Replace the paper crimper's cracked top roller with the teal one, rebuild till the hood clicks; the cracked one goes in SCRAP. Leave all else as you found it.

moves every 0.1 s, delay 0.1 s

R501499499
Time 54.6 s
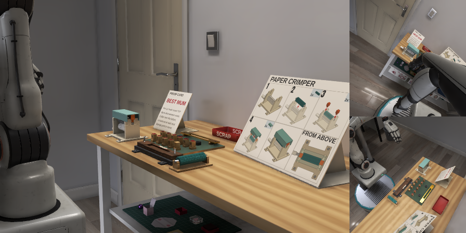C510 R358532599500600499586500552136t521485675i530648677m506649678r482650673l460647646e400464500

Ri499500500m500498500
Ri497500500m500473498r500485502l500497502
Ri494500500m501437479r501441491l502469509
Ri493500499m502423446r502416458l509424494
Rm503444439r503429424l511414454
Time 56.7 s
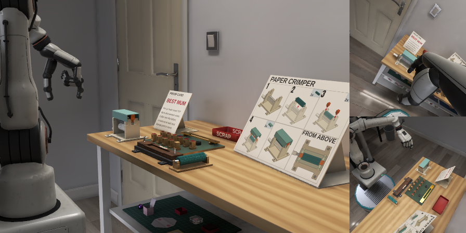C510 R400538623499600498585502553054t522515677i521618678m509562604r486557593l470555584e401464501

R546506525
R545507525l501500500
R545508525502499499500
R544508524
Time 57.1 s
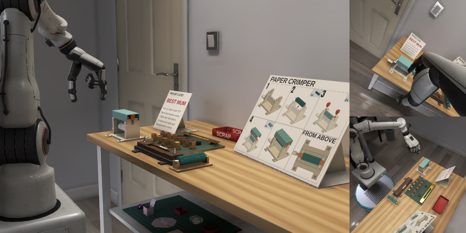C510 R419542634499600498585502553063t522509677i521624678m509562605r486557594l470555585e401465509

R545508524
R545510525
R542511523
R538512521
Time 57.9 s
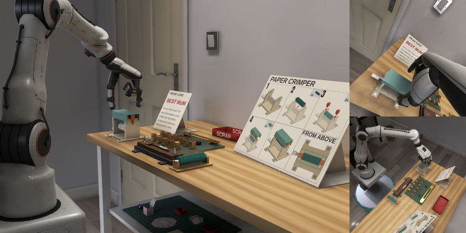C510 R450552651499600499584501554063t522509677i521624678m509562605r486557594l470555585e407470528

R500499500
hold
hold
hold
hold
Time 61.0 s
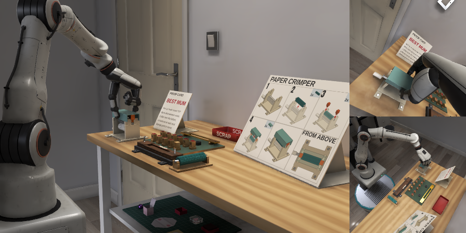C510 R450561652500600500584500554031t521528676i522599678m509562602r486557590l470556582e408471531

R500476499i503474493r500500496
R500463499m500500496r500501496l501501497
R501464497m500500496r500501496l500501497
R508470492499497500500
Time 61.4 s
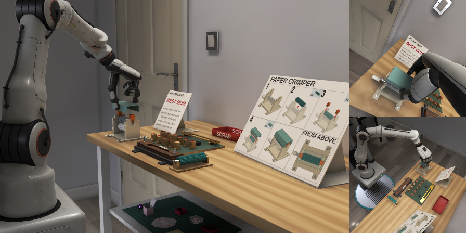C510 R450550652500600501584500554031t521529676i521599678m509562596r486558586l470557577e407470529

R517478484500493500500m500500496r499501496l500501497
R528486474500489500500m500500496r499501496l500501497
R536492466500486500500
R540497463500485501500m500501497r500502498l500501498
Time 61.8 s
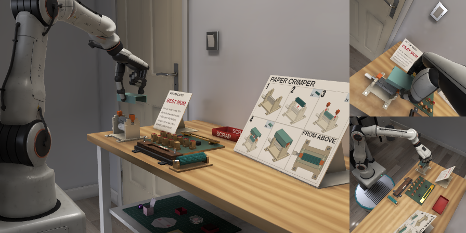C510 R459542644500600500576500564031t521529676i521599678m509562591r486559581l469559574e408468522

R540500464500485500500
R540502464500484500500
R537504466501484500500
R537506466500485500500
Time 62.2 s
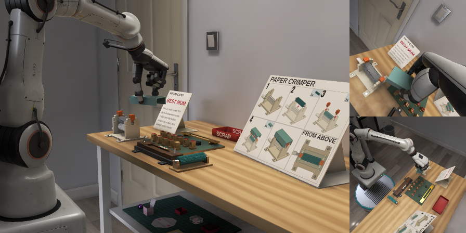C510 R476543629500600500558500581031t521529676i521599678m509563589r486560580l469559572e409466511

R536507466500485500500
R537508465500485500500
R539510464500485500500
R540512464500485500500
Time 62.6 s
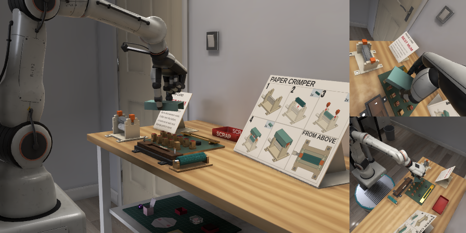C510 R491546614500600500538500592031t521529676i521599678m509563589r486560580l469559572e412466509

R540513463499486499500
R538513464499491499500
R538514465499496500500
R538516465
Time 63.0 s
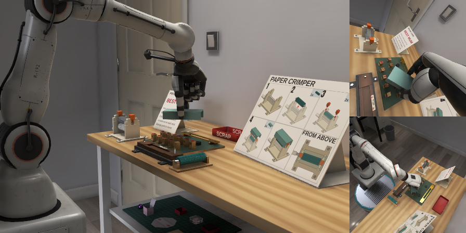C510 R508552599500600501522499598031t521529676i521599678m509563589r486560580l469559572e420467510

R538519465
R536521466
R535522467
R533526468
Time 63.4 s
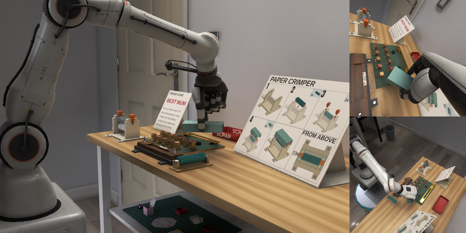C510 R525561584499600500521500598031t521529676i521599678m509563589r486560580l469559572e430470511

R531530471
R521531479
R512528488
R504522495
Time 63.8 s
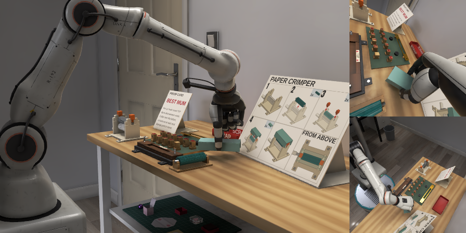C510 R536574573499600500521500598031t521529676i521599678m509563589r486560580l469559572e442475510

R501516498
R499509499
hold
hold
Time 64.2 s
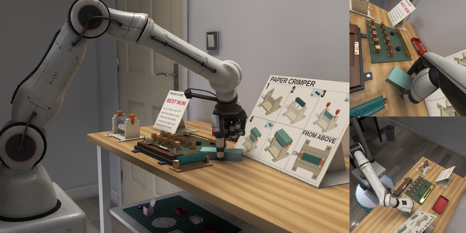C510 R537580572500600500521500598031t521529676i521599678m509563589r486560580l469559572e444476511

Rt500519496i503482496
R499499500t500506499i501495499
Rt500499500i500501500
Rt500499500
Rt500498500i500501500
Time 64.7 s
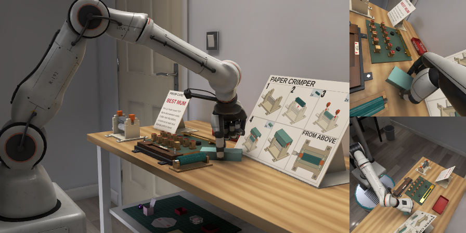C510 R537580572500600500521500598035t521526677i521601678m509563589r486560580l469559572e444476511

Rt500498500i500502500
Rt500494500i500508500m500499503r500499502l500499502
R500497500i500509500m500499508r500499505l501498505
R500488499t500497500m500497510r500499505l501496506
R499479499t500501500m500499510r500498509l501498507
